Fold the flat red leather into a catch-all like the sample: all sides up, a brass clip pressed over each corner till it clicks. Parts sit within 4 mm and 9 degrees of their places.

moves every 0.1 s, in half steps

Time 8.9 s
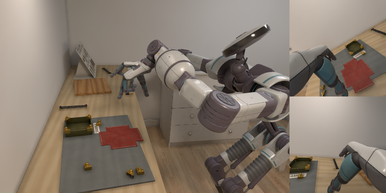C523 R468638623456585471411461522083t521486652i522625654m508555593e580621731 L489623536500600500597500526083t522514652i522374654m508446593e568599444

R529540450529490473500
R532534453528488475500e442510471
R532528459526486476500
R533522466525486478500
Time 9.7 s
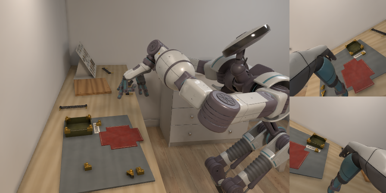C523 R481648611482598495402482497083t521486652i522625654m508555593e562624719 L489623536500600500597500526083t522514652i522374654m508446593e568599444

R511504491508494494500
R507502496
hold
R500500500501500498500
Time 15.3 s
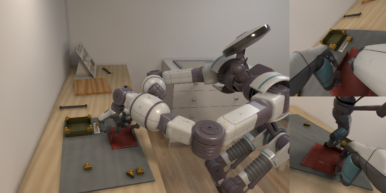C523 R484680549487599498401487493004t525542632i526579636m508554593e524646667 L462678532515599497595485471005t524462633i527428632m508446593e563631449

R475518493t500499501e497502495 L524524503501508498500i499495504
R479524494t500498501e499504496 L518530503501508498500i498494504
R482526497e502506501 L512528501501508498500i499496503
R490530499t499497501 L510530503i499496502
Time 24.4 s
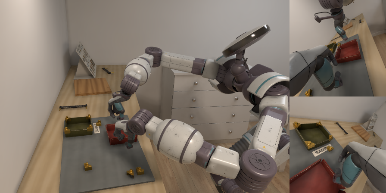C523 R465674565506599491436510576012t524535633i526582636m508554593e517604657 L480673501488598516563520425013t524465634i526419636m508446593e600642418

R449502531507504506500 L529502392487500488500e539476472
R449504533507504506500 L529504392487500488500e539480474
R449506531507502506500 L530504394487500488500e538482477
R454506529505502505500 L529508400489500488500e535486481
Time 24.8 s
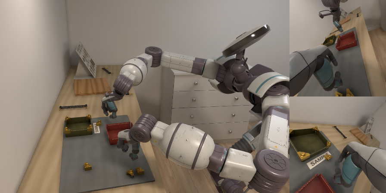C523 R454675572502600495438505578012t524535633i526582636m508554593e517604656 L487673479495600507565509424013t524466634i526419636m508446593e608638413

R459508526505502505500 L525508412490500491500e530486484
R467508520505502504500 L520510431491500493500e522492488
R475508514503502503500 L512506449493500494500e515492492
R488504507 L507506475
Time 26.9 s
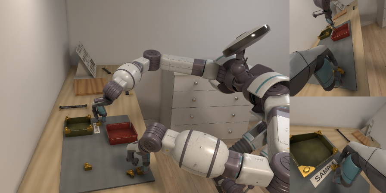C523 R440682572499600499439500579012t524535633i526582636m508554593e514608648 L498680467501600500566500424013t524466634i526419636m508446593e618637409

R500510500e499500498 L501510502
Re500496500 L500506500
hold
hold
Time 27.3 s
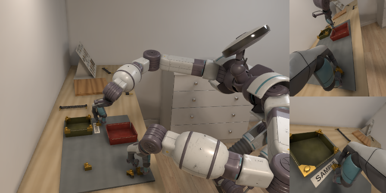C523 R440683572499600499439500579012t524535633i526582636m508554593e514608648 L499682467501600501566500424013t524466634i526419636m508446593e618638409

Rt500502500i500498500 Lt500498500i500503500
Rt500505500i500494500 Lt500495500i500506500
hold
Ri501494500 Li501506500
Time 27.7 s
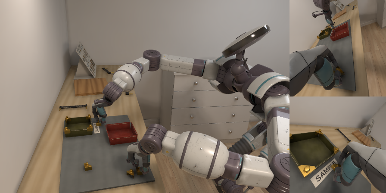C523 R440683572499600499439500579005t524539633i526576636m508554593e514608648 L499682467501600501566500424006t524461634i526424636m508446593e618638409

Ri501494500 Li501506500
Ri501494500 Lt500499500i501506500
Rt500502500i500494500 Lt500497500i500506500
Rt500504500i500494500 Lt500496500i500506500
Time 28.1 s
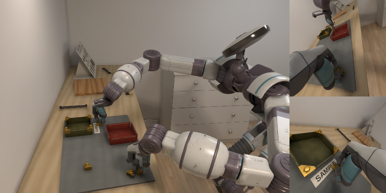C523 R440683572499600499439500579001t524541634i527570636m508554593e514608648 L499682467501600501566500424001t524460634i527430636m508446593e618638409

Rt500501500i500499500 Lt500500499i500501499
Rt501501499i501498498m500500499 Lt501498499i501502498m500500499
Rt501503498i501496497m500500496 Lt501496497i501504496m500500496
Rt501505497i501494496 Lt501494497i501506497
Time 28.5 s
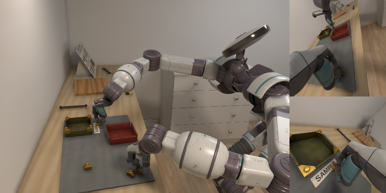C523 R440683572499600499439500579000t524541633i528569636m508555591e514608648 L499682467501600501566500424000t524459633i527431635m508446591e618638409

Ri501495497m500500496 Lm500500496
Rt500506498i501494498m500500496 Lm500500496
Ri501494497m500500496 Li501506497m500500496
Rm500500496 Lm500500496
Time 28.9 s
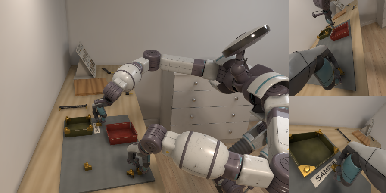C523 R440683572499600499439500579000t524542633i527569636m508555587e514608648 L499682467501600501566500424000t524459633i527431636m508446586e618638409

Rt501506498m500500496 Lm500500496
R500498500500498500500 L500496500
R500486500500490500500m500500496 L497482503m500500496e498486499
R501472498500478500500 L493464509
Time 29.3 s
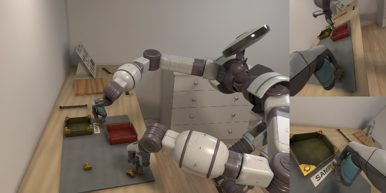C523 R440682571499600499435500576000t524542633i527569636m509555582e515607649 L498680468501600501566500424000t524459633i527432636m509445581e618637409

R501454498500464500500m500500497 L485448525
R502446499500454500500m500501498 L473444542m500499498
R502436499500448500500e522464554 L461450557
R501432496500446500500e524466555 L454460568
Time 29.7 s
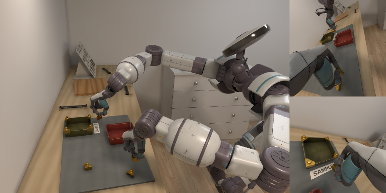C523 R440670571500600500414500551000t524542633i527569636m509556579e518602657 L492669477501600501565500424000t524459633i527432636m509445579e610634411

R502430492498444499500e523470552 L449472575
R503430490498444499500e524476548 L449478577499502502500
R504430487498444501500e523476544 L446486578
R505438483498444499500 L447490576
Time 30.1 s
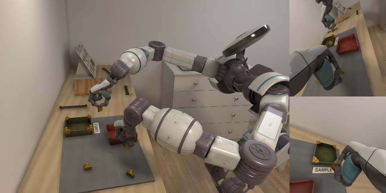C523 R441656568500600499401500514000t524542633i527569636m509556579e522596667 L481665492501600500565499424000t524459633i527432636m509444579e596633419

R506460473498444499500 L446494578
R505494466500444500500 L448502579e436496548
R505532468500444500500 L446504578e438494551
R504554478498444499500 L448506574e439496553
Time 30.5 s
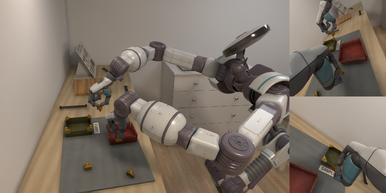C523 R442656562500600500403500475000t524542633i527569636m509556579e523597671 L470665508501600501565499424000t524459633i527432636m509444579e582632429

R503562488496448499500 L452510572e445502553
R502560494498454499500 L459512565e453504549
R502546494498464499500 L467512549e464504540
R502534494498474499500 L476512533e475504528
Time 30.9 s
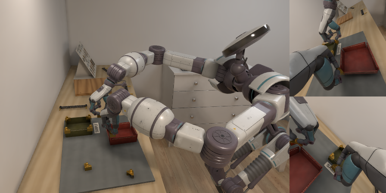C523 R443666561501600500414500449000t524542633i527569636m509556579e524605674 L462667519501600500565499424000t524459633i527432636m509444579e571632439

R501518498498486499500 L487506515
L496502507
hold
hold
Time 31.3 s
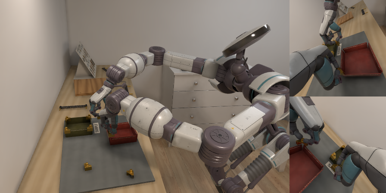C523 R443668561501600499417500444000t524542633i527569636m509556579e524606674 L461668521501600500565500424000t524459633i527432636m509444579e570633441

hold
hold
L502506499501502502500
L504510499503504505500
L502510499
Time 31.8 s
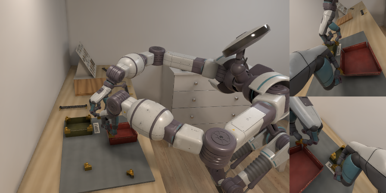C523 R443668561501600499417500444000t524542633i527569636m509556579e524606674 L461670521499600501564502423000t524459633i527432636m509444579e571634440

R501500498 L500506500
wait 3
L500500500
hold
hold
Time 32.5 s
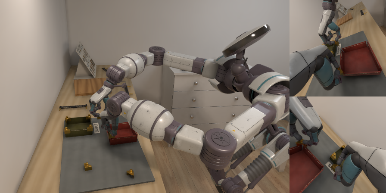C523 R443668561501600499417500444000t524542633i527569636m509556579e524606674 L461670521499600502563502423000t524459633i527432636m509444579e571635440

L499502502
L499504502
L500506500
L501508498
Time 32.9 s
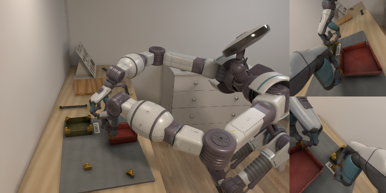C523 R443668561501600499417500444000t524542633i527569636m509556579e524606674 L461671521499600502563502423000t524459633i527432636m509444579e571635440

L501508498
L500506500
hold
hold
hold
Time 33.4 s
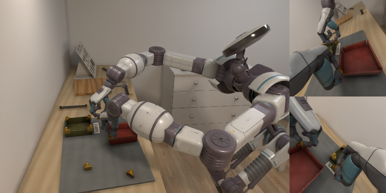C523 R443668561501600499417500444000t524542633i527569636m509556579e524606674 L461672521499600502563502423000t524459633i527432636m509444579e571636440

L503502505499502502500
L504504507
L504508507499502502500
L503510505
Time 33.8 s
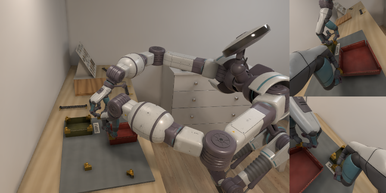C523 R443668561501600499417500444000t524542633i527569636m509556579e524606674 L461673522497600501562503422000t524459633i527432636m509444579e571636440

L501512502
L500514500
L500524500
L500532500
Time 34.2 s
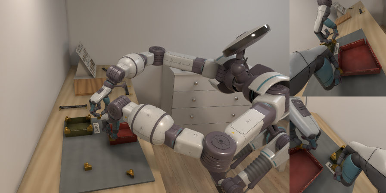C523 R443668561501600499417500444000t524542633i527569636m509556579e524606674 L461676522497600501562503422000t524459632i528432635m509444579e572638440

L500538500
L499546498e502512501
L499546496
L499542496t500496501i500503501
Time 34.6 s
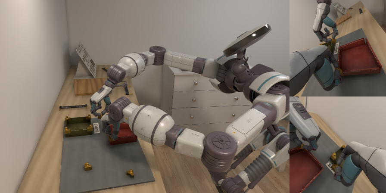C523 R443668561501600499417500444000t524542633i527569636m509556579e524606674 L461677522496600502563504422001t524459630i528432632m509444579e572638440

L499526498m500500502
L500508500m500501503
L500496500
L500486500m500500503
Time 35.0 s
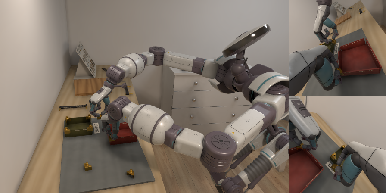C523 R443669561501600499417500444000t524542633i527569636m509556579e524607674 L461676522497600501562503422001t524460632i528432635m509445581e572638440

L500484500t501495499i501504498m500500501
L500486500t501494498i501506497m500499500
L502492501t501494498m500500498
hold
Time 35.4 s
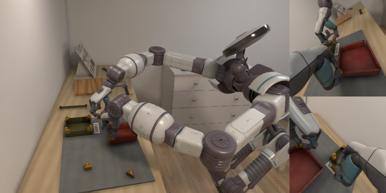C523 R443668561501600499417500444000t524542633i527569636m509556579e524606674 L462674522497600501562503422000t524459633i527432635m509445581e572637440

Lt501494498m500500497
hold
L498500499
L498508499501500498500
L499514498501500496500t501495499i501505498
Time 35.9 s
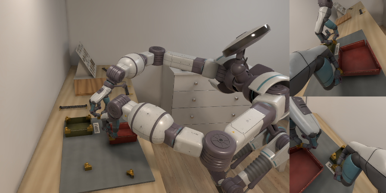C523 R443668561501600499417500444000t524542633i527569636m509556579e524606674 L461675522498600501562502422000t524459633i527432635m509445579e571637440

L499512498t500498499i500502499
Lt500501500i500499500
hold
Lt500501500i500499500
Lt500501500i500499500
Lt500503500i499497500
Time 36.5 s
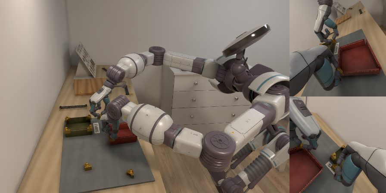C523 R443668561501600499417500444000t524542633i527569636m509556579e524606674 L461676522499600502562502422003t524461633i527430636m509445579e571638441

L500502500t501507499i499490499m500501504
Lt500509501i498488499m500501508
Lt500505500m500502509
Lt500500501i500496500m500500508
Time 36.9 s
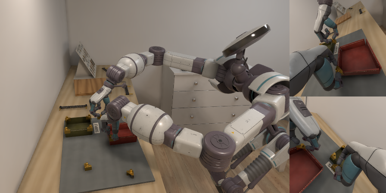C523 R443668561501600499417500444000t524542633i527569636m509556579e524606674 L461676522499600502562502422016t524469633i526418635m509447587e571638441

Lt500497500m500500506
Lm500499504
hold
hold
Lm500500501
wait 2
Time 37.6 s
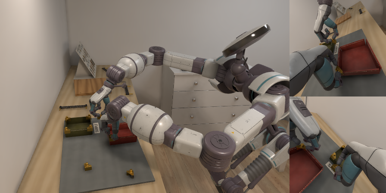C523 R443668561501600499417500444000t524542633i527569636m509556579e524606674 L461676522499600502562502422013t524466633i526418635m509446593e571638441

R523500500 L500494500
R549500502500498500500 L500486500501498498500
R577500501500496500500e519494535 L499476502501496498500
R593498502501496498500e524490538 L501472504e496478499
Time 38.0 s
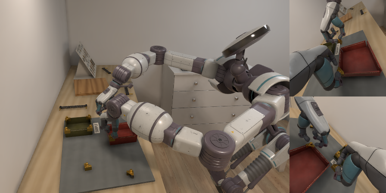C523 R454669561501600499418500442000t524542633i527569636m509556579e526606679 L461673522500600502564502423013t524466633i526418635m509446593e571637441

R608500500501496498500e526492541 L503474511498496499500e496474501
R611498498501494498500e526492539 L501470517498496499500
R608506500e523500536 L505482524499496498500
R594506500501496496500e518500526 L502482521498496499500
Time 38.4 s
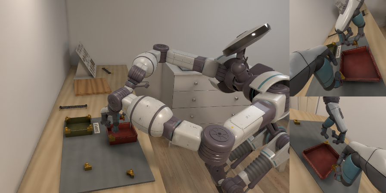C523 R476668562501600499420500440000t524542633i527569636m509556579e531605687 L462668526501600501566500425013t524466633i526418635m509446593e570632442

R573514500501496496500e514504523 L503494518
R550506500 L500490515
R527502499
R511500499
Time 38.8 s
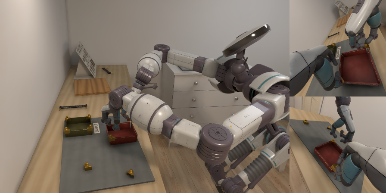C523 R485670562502600499421501439000t524542633i527569636m509556579e533606690 L462667528500600500566500425013t524466633i526418635m509446593e568631443

hold
hold
hold
R499504502499498504500
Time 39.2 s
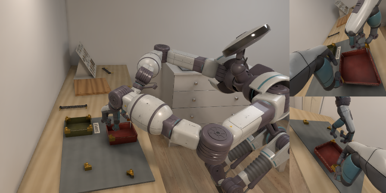C523 R485670562502600500421501439000t524542633i527569636m509556579e533605690 L462667528501600500566500425013t524466633i526418635m509446593e568631443

R499508502498498508500
R499508502498498508500
R500506500
hold
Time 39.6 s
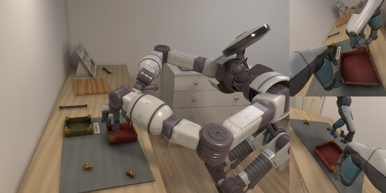C523 R485671562498600498422497438000t524542633i527569636m509556579e534607691 L462667528501600500566500425013t524466633i526418635m509446593e568631443

hold
hold
R502500501
hold
R502504501
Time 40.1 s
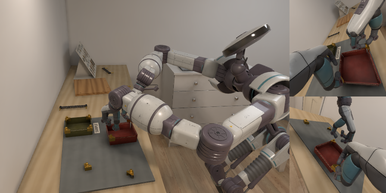C523 R485672562498600498422497438000t524542633i527569636m509556579e534607692 L462667528501600500566500425013t524466633i526418635m509446593e568631443

R500506500
R500508500
R500508500
hold
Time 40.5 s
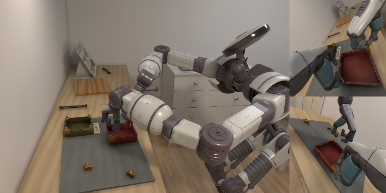C523 R485673562498600498422497438000t524542633i527569636m509556579e534608691 L462667528501600500566500425013t524466633i526418635m509446593e568631443

hold
hold
R497502497494498498500
R493504494490498499500
R493508496
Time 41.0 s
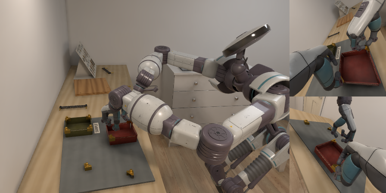C523 R484674561499600495422496437000t524542633i527569636m509556579e534609692 L462667528500600500566500425013t524466633i526418635m509446593e568631443

R497512497
R499516498
R501518498
R500524500e499506502
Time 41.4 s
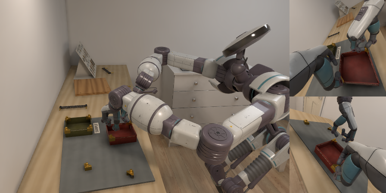C523 R484676561499600494422495437000t524542633i527569636m509556579e534611692 L462667528501600500566500425013t524466633i526418635m509446593e568631443

R502532501e499508502
R501544502e499514502
R501548502501500498500
R501546504
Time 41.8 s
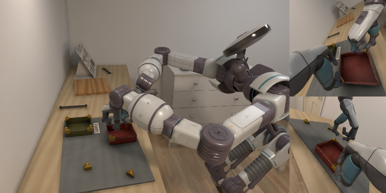C523 R484678560498600493422494437000t524542631i527569634m509556579e534611692 L463666528500600500566500425013t524466633i526418635m509446593e568631443

R501542504t501503502i501495501m500500501
R499526502m500499503
R499510502
R500498500
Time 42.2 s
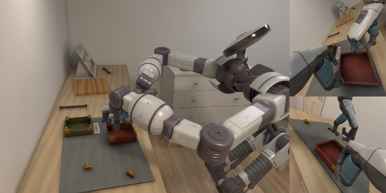C523 R484678561498600493422495437000t524542632i528569635m509555581e534611692 L462667528500600500566500425013t524466633i526418635m509446593e568632443

R500488500t500503500i500495499m500500502
R500486500
R500488500t501505498i501494497m500500499
R500492500i501495497m500501498
